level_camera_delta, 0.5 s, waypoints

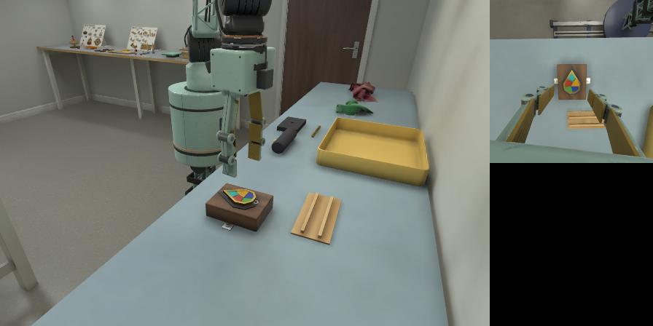R 0 304 614, 0 100 -1, 56 1 83, 91. Camera 462, 1 46 89, 100 -2 0

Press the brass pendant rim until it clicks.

R500487500501500500500
